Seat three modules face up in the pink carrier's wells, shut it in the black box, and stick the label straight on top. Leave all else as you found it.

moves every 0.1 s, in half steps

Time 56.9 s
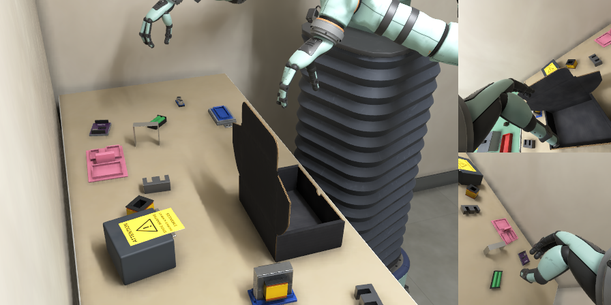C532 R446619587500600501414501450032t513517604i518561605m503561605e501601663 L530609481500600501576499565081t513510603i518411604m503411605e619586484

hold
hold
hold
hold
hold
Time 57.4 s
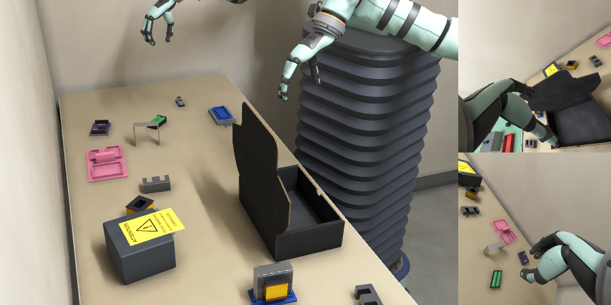C532 R447618590500600499414499450032t513517604i518561605m503561605e500600661 L531607484500600499576500565081t513510603i518411604m503411605e618586482

hold
hold
hold
hold
hold
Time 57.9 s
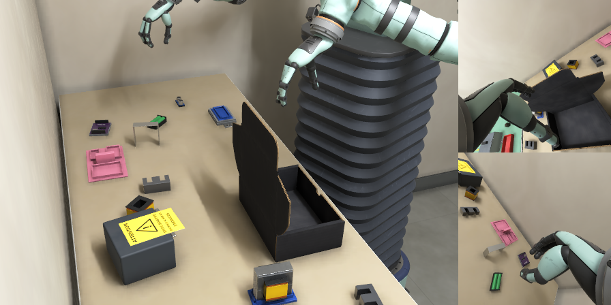C532 R447618588500600500414500450032t513517604i518561605m503561605e500601661 L531608482500600500576500565081t513510603i518411604m503411605e618586482

R502498501 L502498501
R500506497e496504499 L500508497e498506499
R500518497e494512505 L500520497e500516497
R501530498e492526507 L501530498e499528494
R503538502e492534507 L503536502e499538494
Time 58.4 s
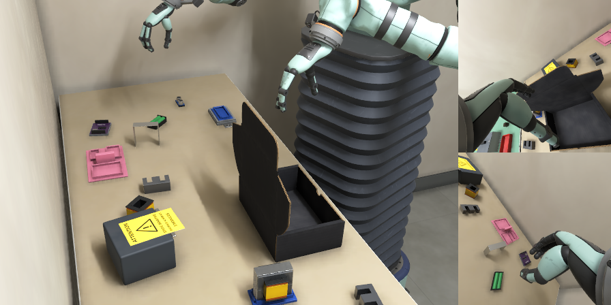C532 R446623588500600500414500450032t513517604i518561605m503561605e500603662 L530612482500600500576500565081t513510603i518411604m503411605e618589482

R503544502e494538508 L503544502e501544496
R503546502e494538505 L503546502e501542496
R502544501e495538504 L502544501e499542494
R503540500e493538502 L500540500e496540495
R503538500e493536502 L501538498e498540493
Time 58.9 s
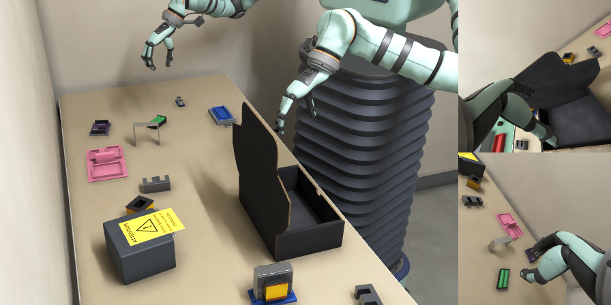C532 R446636588500600500414500450032t513517604i518561605m503561605e498614663 L530626482500600500576500565081t513510603i518411604m503411605e618601480

R502538501e493536502 L503538500e498540493
R502534501e492536501 L503536502e498540493
R502534501500500500500e492536501 L503536502e496540492
R502538501e490536503 L503538500501500498500e496540492
R502540501e490536503 L503538500e496540492
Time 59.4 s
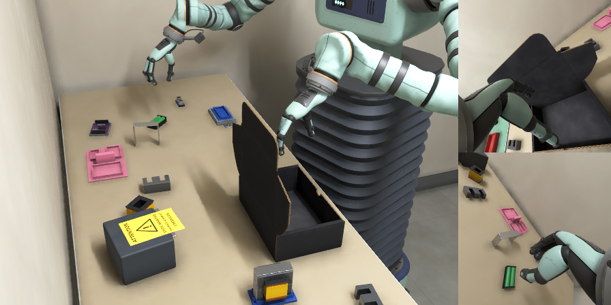C532 R446647588500600500414500450032t513517604i518561605m503561605e497624665 L531637482501600500576499565081t513510603i518411604m503411605e618612478

R502538501e490536503 L502538501e496540492
R503538500e490536503 L502540501e497540490
R502538501e490534503 L502540501e497540490
R502536501e489532504 L502536501e497540490
R503536500e489532504 L502536501e497538490
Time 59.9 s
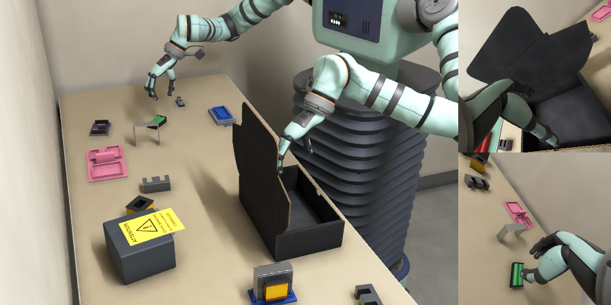C532 R446659588500600500414500450032t513517604i518561605m503561605e494634666 L530648482501600501576499565081t513510603i518411604m503411605e617623476

R503534500e488530506 L503534500e497536488
R502530501e485526506 L503528500499500502500e496532485
R502520501e482520507 L502520501e493526482
R502508501e485504506 L503510502e495510486
R503498502e492494504 L503500502
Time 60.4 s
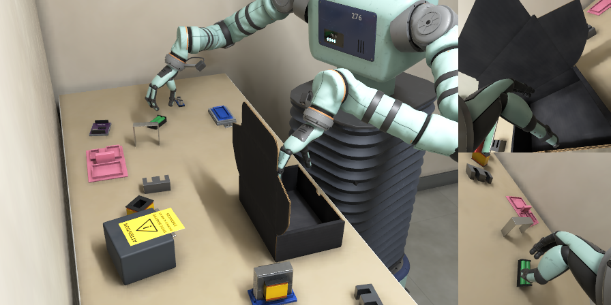C532 R446666588500600500414500450032t513517604i518561605m503561605e490639669 L530656482500600500576500565081t513510603i518411604m503411605e616630472

Re499494502 L503496502
hold
hold
hold
R502498511500502497500
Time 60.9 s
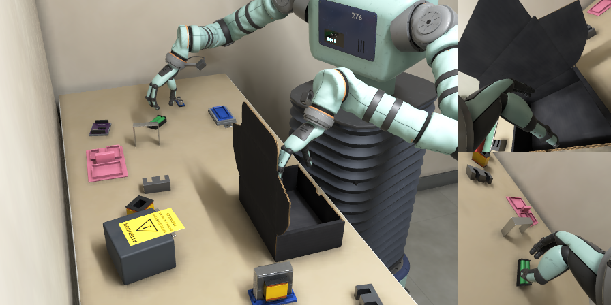C532 R447666588500600500414500450032t513517604i518561605m503561605e490638669 L531655482500600500576500565081t513510603i518411604m503411605e616630472

R504492528500506497500
R510488550499510494500
R513486570500512493500
R514492585500512493500
R515498594501514496500
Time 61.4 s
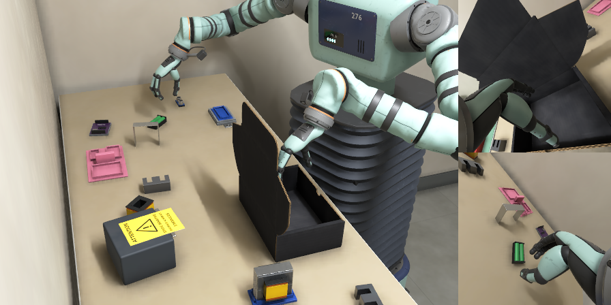C532 R449664603505600499410504457032t513517604i518561605m503561605e497632681 L531655482500600500576500565081t513510603i518411604m503411605e616630472

R515508596501512498500e567492560
R515518594502510501500
R515522586502508507500
R514522575501506508500
R511518556502504507500
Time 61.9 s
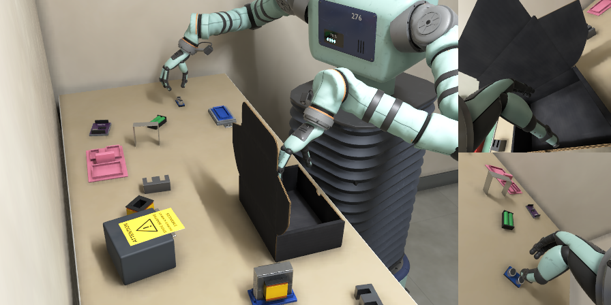C532 R452668627502600499406502465032t513517604i518561605m503561605e517632695 L531655482500600500576500565081t513510603i518411604m503411605e616630472

R508510536
R505504516500500503500
hold
hold
hold
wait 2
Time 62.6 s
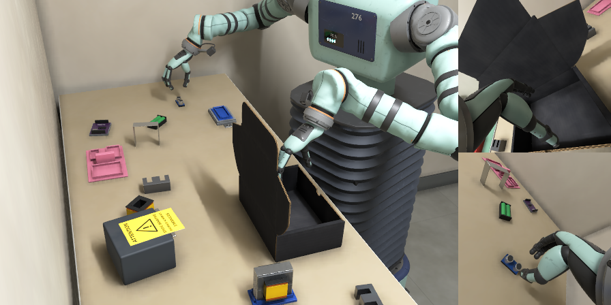C532 R453670632500600500406500466032t513517604i518561605m503561605e523633697 L531656482500600500576500565081t513510603i518411604m503411605e616630472

hold
R501498498
hold
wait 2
R503510500
R503526500
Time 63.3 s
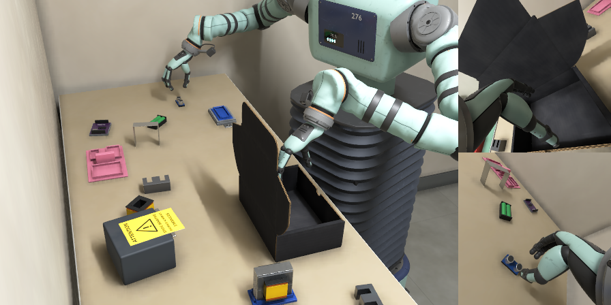C532 R453671632500600500406500466032t513517604i518561605m503561605e523633697 L531656482500600500576500565081t513510603i518411604m503411605e616630472

R502538501502500501500
R503540500
R503530500
R502516501
hold
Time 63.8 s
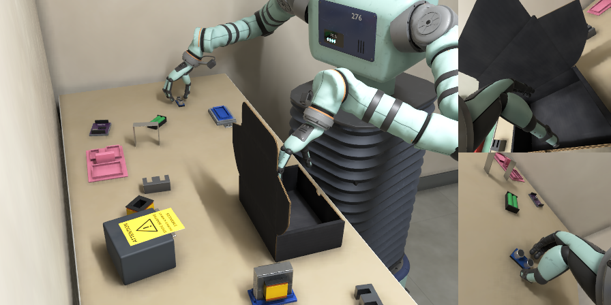C532 R453680632500600500406500466032t513517604i518561605m503561605e525638694 L530656482500600500576500565081t513510603i518411604m503411605e616630472

hold
Rt500502500i500497500m500497500
Rt500505500i500495500m500495500
Rm500495500
Ri500495500m500495500
Rt500503500i500495500m500495500
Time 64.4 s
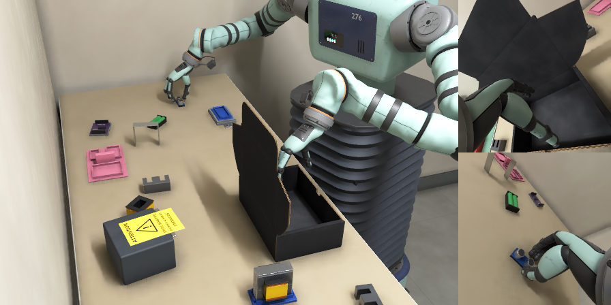C532 R453680632500600500406500466022t513522604i518556605m503556605e525638694 L531656482500600500576500565081t513510603i518411604m503411605e616630472

Rt500503500i500495500m500495500
Rt500503500i500495500m500495500
Rt500503500i500495500m500495500
Rt500504500i500495500m500495500
Ri500495500m500495500
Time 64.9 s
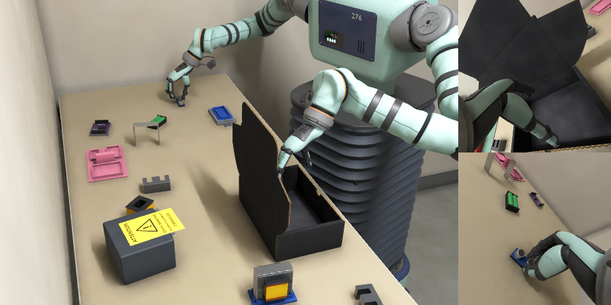C532 R453680632500600500406500466012t513525604i518550606m503549606e525638694 L531656482500600500576500565081t513510603i518411604m503411605e616630472

Rt500499500i500499500
Rt500504499i500496499m500498499
Rt501510497i499494497m500498498
Rt501513496i499493497m500498498
Rm500497498
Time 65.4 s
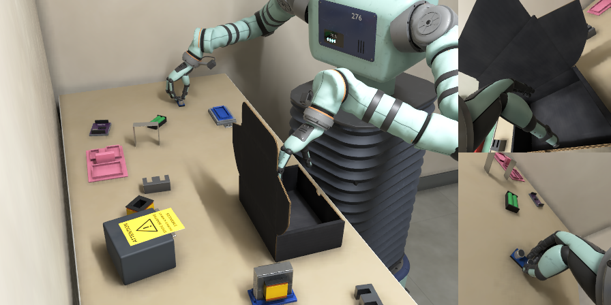C532 R453680632500600500406500466009t513526604i517548605m503548605e525638694 L531656482500600500576500565081t513510603i518411604m503411605e616630472

Ri500492497m500496498
Rt500509498i500493498
hold
Rm501496499
Ri499494498
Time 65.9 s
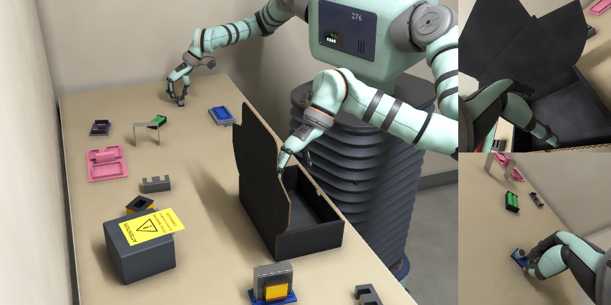C532 R453680632500600500406500466009t513526604i518547605m503548605e525638694 L531656482500600500576500565081t513510603i518411604m503411605e616630472

R501490498
R501480496
R492470484500502500500
R482464467
R466468445498502499500
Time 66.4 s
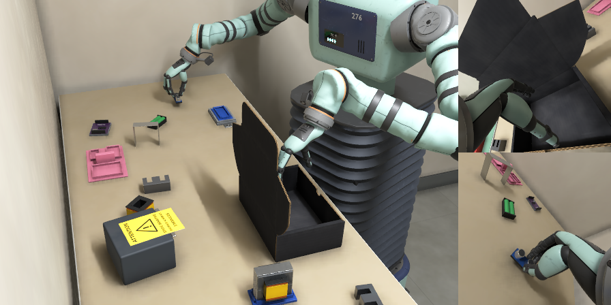C532 R451675628500600500406500467009t513526604i517547605m504548606e520637693 L531656482500600500576500565081t513510603i518411604m503411605e616630472

R454474428500504500500e418514446
R444484421500504500500e416520432
R438490419500504500500t500512496i500493497e419518425
R435494419t501513496i500492497m500495498e427518418
R435494419499502502500t501514496
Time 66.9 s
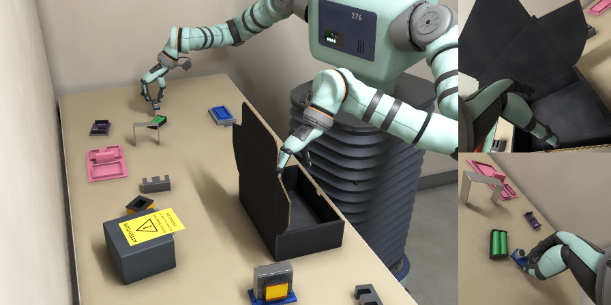C532 R435672607501600501405501470008t513526604i518547605m504548606e498641675 L530656482500600500576500565081t513510603i518411604m503411605e616630472

R437496418499502502500m500495497
R437496418499502502500
R438496416499502502500m500494497
R441496416499502502500
R445496414
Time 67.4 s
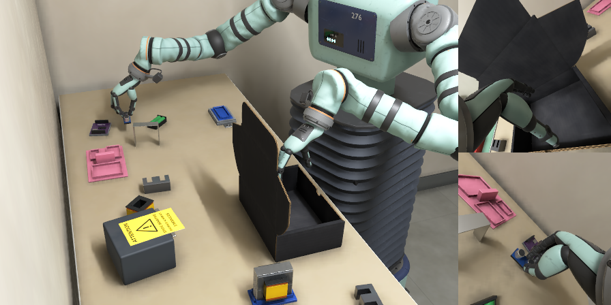C532 R417672584501600500404501472008t513527604i518547605m503548605e483642649 L530656482500600500576500565081t513510603i518411604m503411605e616630472

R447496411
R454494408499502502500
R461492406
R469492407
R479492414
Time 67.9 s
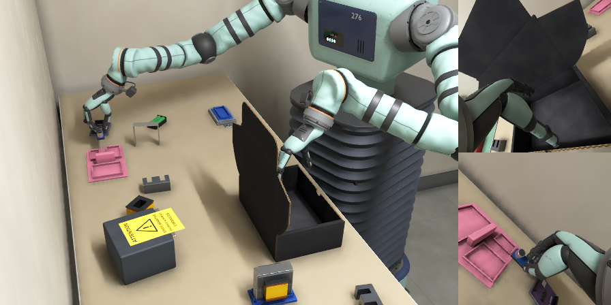C532 R404671559501600500404501474008t513527604i518547605m503548605e476634621 L530656482500600500576500565081t513510603i518411604m503411605e616630472

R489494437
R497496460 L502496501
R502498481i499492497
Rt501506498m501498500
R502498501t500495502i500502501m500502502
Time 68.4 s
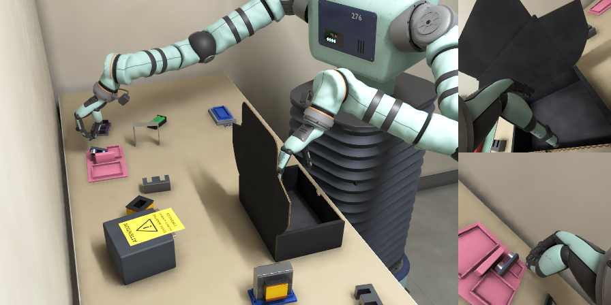C532 R402670548500600500404500473000t513535602i518542604m503542603e475630610 L531656482500600500576500565081t513510603i518411604m503411605e616630472

Rt500498502i500499501m500499502
Rt500499502i500499501
Rt500499501i500500501m500502501
R504492501502498501500t500492500i500511500m500512500 L502488501
R506486499506498505500t500487500i500513500m500514500 L502474501
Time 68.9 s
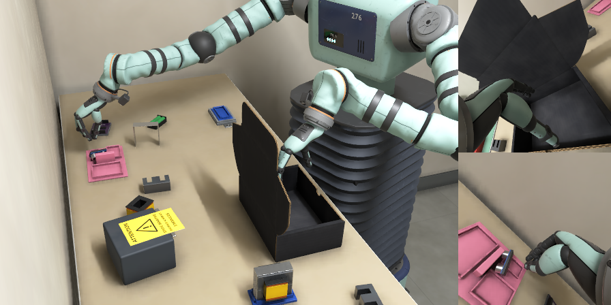C532 R402670548500600501404500473001t513531604i518544606m503545605e475630610 L530655482500600500576500565081t513510603i518411604m503411605e616629472

R506478495512496507500t500482500i500517500m500515500 L502450501
R510472490518492509500t500481500i500521500m500515500 L502428501
R514464488523488512500t500482500i500520500m500517500 L502416501
R515462486526488515500m500516500 L502416501
R515460486528488516500 L502430501
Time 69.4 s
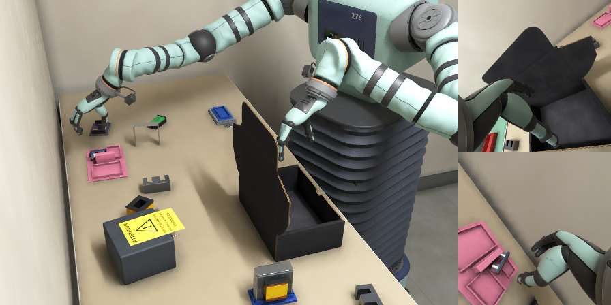C532 R404662546489598518406496465051t513507605i518572606m503569605e475627606 L530637482500600500576500565081t513510603i518411604m503411605e613617467

R515458486528488516500 L502450501
R514458485526486515500 L503472502
R514460485526486515500
R516460485528488516500
R515460486528488516500
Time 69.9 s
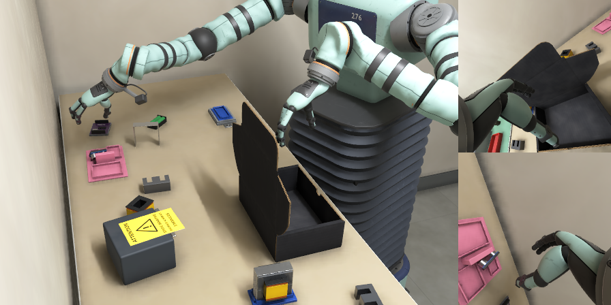C532 R407652542472587540412494452058t513504605i518574605m503575605e476624601 L531631482500600500576500565081t513510603i518411604m503411605e612612466

R514464488526488515500
R513466490523490512500 L500496503
R510474493518492509500
R508482496512494507500
R506488499
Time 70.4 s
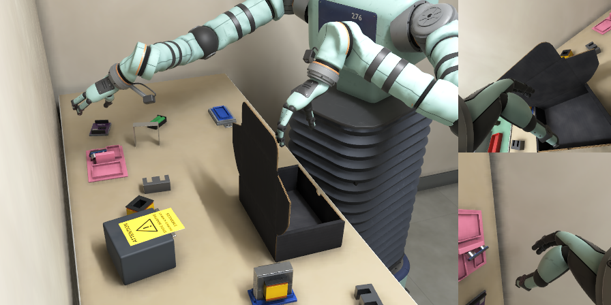C532 R409644540459574553418495444058t513504605i518574605m503575605e477622597 L531631482500600500576500565081t513510603i518411604m503411605e611612466

R503494502502500501500
hold
hold
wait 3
R502496504 L500496503
R501496506
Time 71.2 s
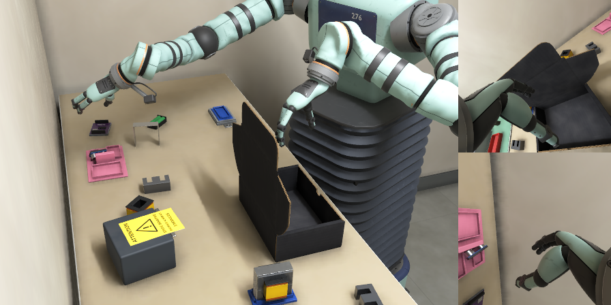C532 R409644540459573554418495444058t513504605i518574605m503575605e477622597 L530631482500600500576500565081t513510603i518411604m503411605e611612466

hold
L500498503
hold
R503500502 L502500501
R502512501e503522492 L502510501e503490492
R502530501501498498500e508556486 L499528502e505482484
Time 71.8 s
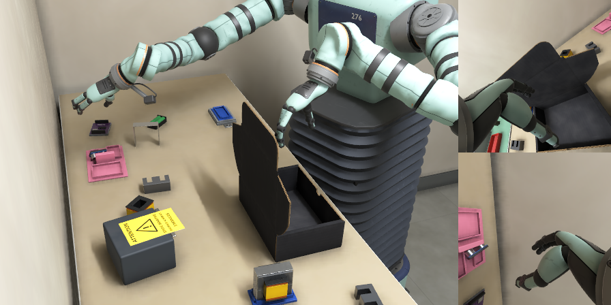C532 R409645540459574554418495443058t513504605i518574605m503575605e477623597 L530632482500600500576500565081t513510603i518411604m503411605e612611465

R500546500e510578483 L499544502501500498500e503492482
R500554500e512582481 L498552499e502504484
R502548501e510578483 L500546500e501512486
R502538504e505570484 L503536502e497516488
R502532504e503566482 L503532502e495520486
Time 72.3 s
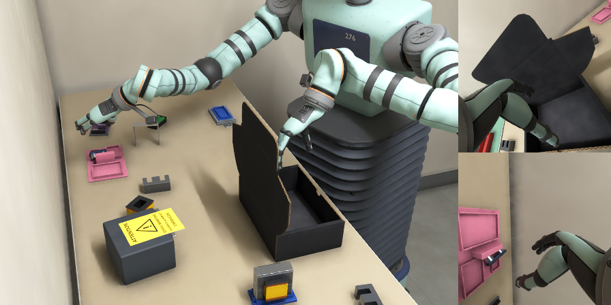C532 R409659540459574554418496443058t513504605i518574605m503575605e479645593 L530646482501600500576499565081t513510603i518411604m503411605e612612461

R502532504e506568479 L502532504e494522488
R502530501e511568476 L500532503e494520488
R502522501e512566471 L502526504e494514488
R502508504500502503500e514556468 L503510502499500502500e494506491
R504494505e514528475 L503496502e498496496
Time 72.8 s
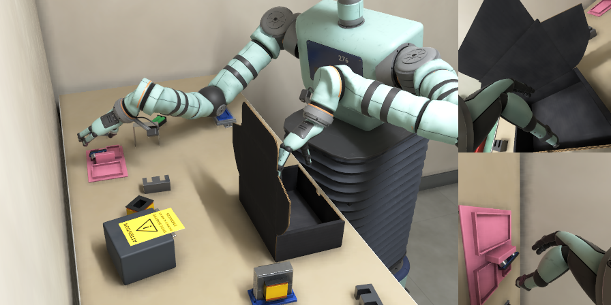C532 R409667540459574554418496443058t513504605i518574605m503575605e483664587 L530654482501600500576499565081t513510603i518411604m503411605e612615458

R503490502499500502500e508502489
Re501492498 L504494505
hold
hold
R500500500e488492509
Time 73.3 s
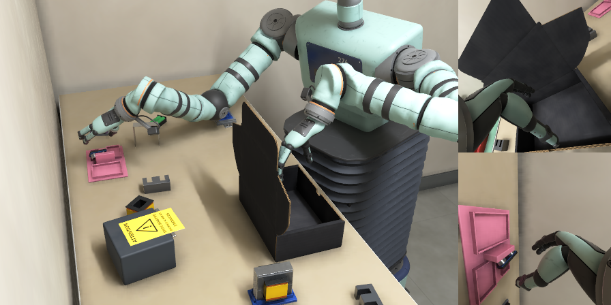C532 R409666540458574553418495443058t513504605i518574605m503575605e484665585 L531653482500600500576500565081t513510603i518411604m503411605e612614458

Re468484526
Re454472538
Re449464542
Re450456540
Re454450535
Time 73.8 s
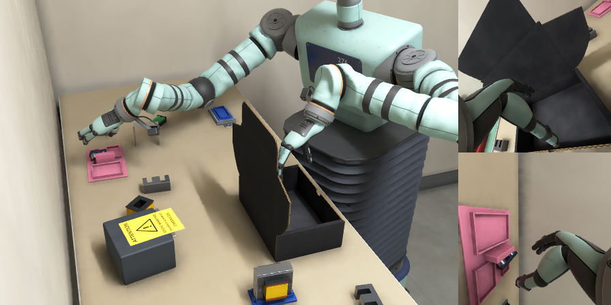C532 R409666540458573554418495443058t513504605i518574605m503575605e473658595 L531653482500600500576500565081t513510603i518411604m503411605e612614458

Re456440532
Re460434527
Re464432521
Re479452512
hold
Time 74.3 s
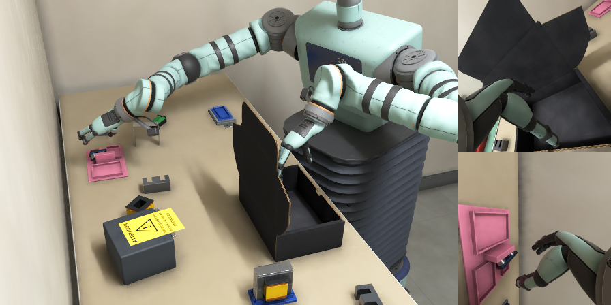C532 R409666540458573554418495443058t513504605i518574605m503575605e463642602 L530653482500600500576500565081t513510603i518411604m503411605e612614458

R502496501
hold
hold
R501506506496500499500
R500514507490500497500
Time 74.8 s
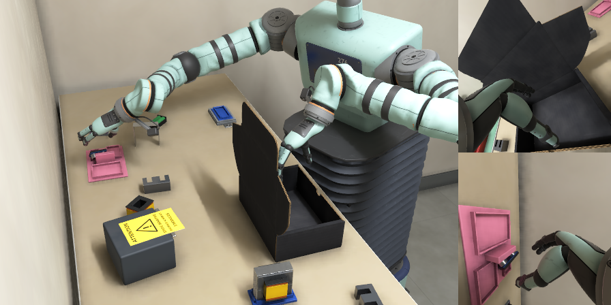C532 R409668540459575552418494443058t513504605i518574605m503575605e463642603 L530653482500600500576500565081t513510603i518411604m503411605e612614458

R497526510484498495500
R496538512482498494500
R494538511485500496500
R497534508491500498500
R499524504
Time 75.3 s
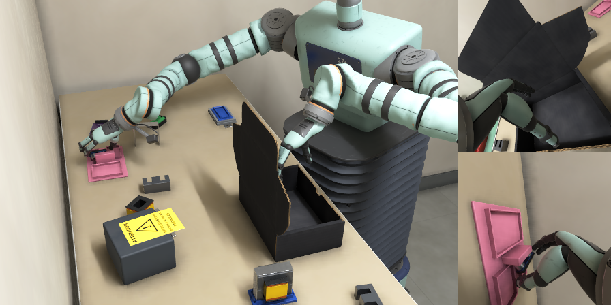C532 R408678542461582542418490444058t513504605i518574605m503575605e463646609 L530653482500600500576500565081t513510603i518411604m503411605e612614458

R500512503
hold
hold
Rt500503500i500497500m500497500
Rt500509500i500492500m500492500
Rt500504500i500495500m500494500
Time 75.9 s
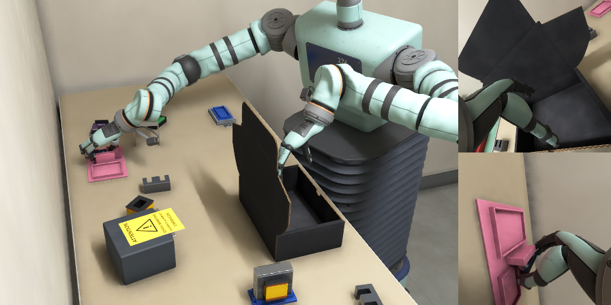C532 R408679542461582542418490443049t513508605i518570605m503570605e463647609 L530653482500600500576500565081t513510603i518411604m503411605e612614458

Rt500505500m500499500
Rt500501500i500498500m500498500
Rt500504500i500495500m500495500
Rt500504500m500495500
Rt500504500i500495500m500495500
Rt500501500i500499500m500499500
Rt500506499i500497499m500499499
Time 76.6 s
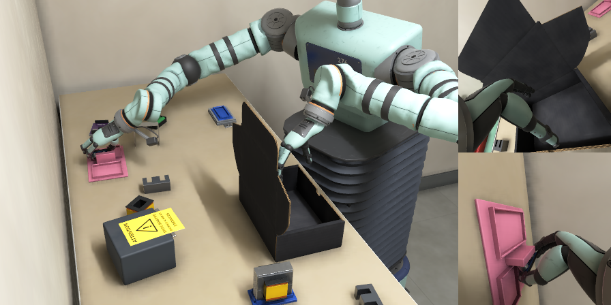C532 R408679542461582542418490443041t513511605i518565606m503564605e463647609 L530653482500600500576500565081t513510603i518411604m503411605e612614458

Rt501511499i500494499m500498499
Rt501513498i500492499m500497499
hold
Rt501512498i499490498m500495499
Ri499489498
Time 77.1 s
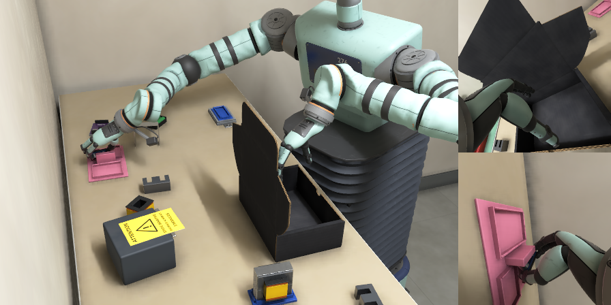C532 R408679542461582542418490443037t512514604i518566605m503563605e463647609 L530653482500600500576500565081t513510603i518411604m503411605e612614458

hold
Rt501512498m501499500
hold
R502490501
R499480504498500499500
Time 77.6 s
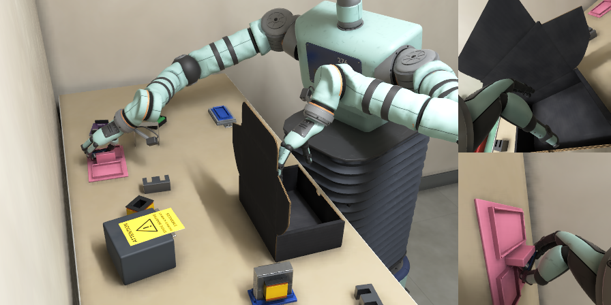C532 R408678542461582542418490443036t512514604i518565605m504561604e463647609 L530653482500600500576500565081t513510603i518411604m503411605e612614458

R498470509495498496500
R498466516492498491500e491480518
R499472522486496485500t502511499i499490499
R499480524480496480500
R498490526475496476500
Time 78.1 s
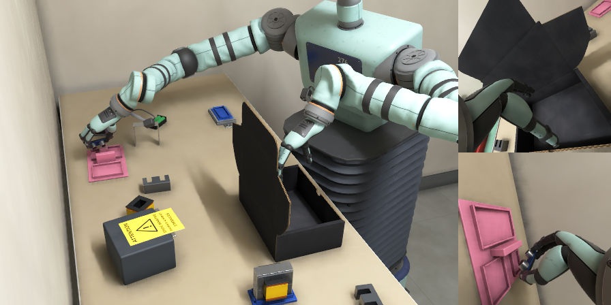C532 R407672546469590532419493442036t512514604i518565606m504561604e461643616 L530653482500600500576500565081t513510603i518411604m503411605e612614458

R498494526474494475500t502510498i499491498m500500501
R501496526474494475500t502509499i499491499m500501501
R501496526472494474500t502508499i499492499
R500498527473494472500t501507499
R500498527475494474500i499492499
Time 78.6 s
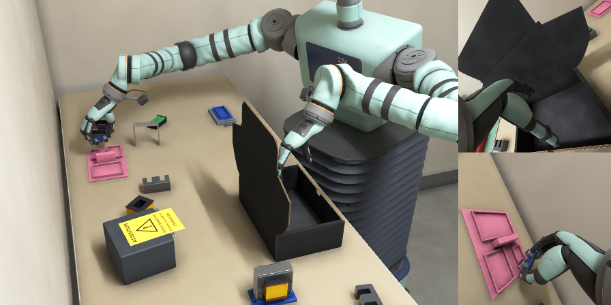C532 R407672552492599507421497439037t513514605i518566606m503562605e461643629 L530653482500600500576500565081t513510603i518411604m503411605e612614458

R500498527474494475500t501506499
R501498526474494475500
R500498527474494475500
R500500527473494472500t501508499i499491499
R501500526473494472500
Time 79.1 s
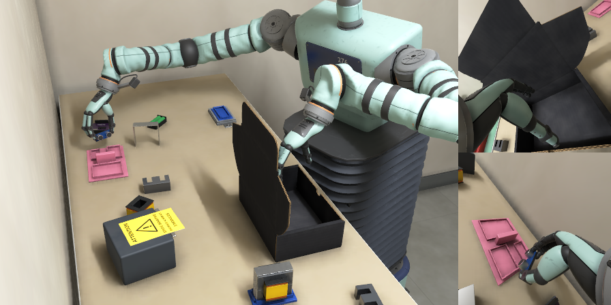C532 R408673558516597482424501435037t513514604i518566606m503562605e463645638 L530653482500600500576500565081t513510603i518411604m503411605e612614458

R501500526474494475500t501510499i499489499m500499500
R501500526474494475500i499490499
R499500524474494475500i499491499
R500500523474494475500t500508499
R502502524475494474500t500507499i499493499m501501500
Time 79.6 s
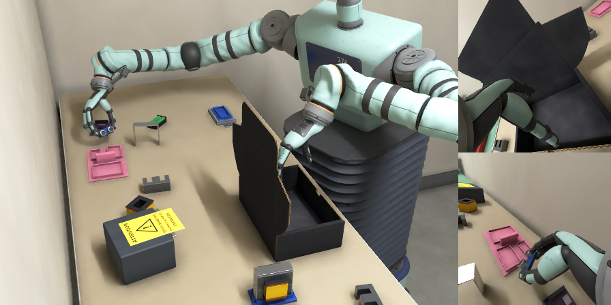C532 R408673564540583461429501430036t513514605i518565606m503561605e465649641 L530653482500600500576500565081t513510603i518411604m503411605e612614458

R502502524475494474500t500505499
R502502524474494475500i499494499m500502500
R503502522475494476500t501504500
R503500520478494479500t501506499i499493499m500501500
R502500514485496484500t501509499i499490498m501500500
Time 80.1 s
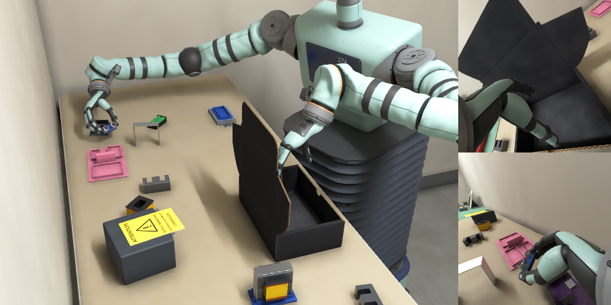C532 R408674570559560446433500426037t513513604i518565606m503561605e465652638 L530653482500600500576500565081t513510603i518411604m503411605e612614458

R503498510490498490500t501511498m501499500
Ri500490498
hold
R503496500500500500500t501510499
hold
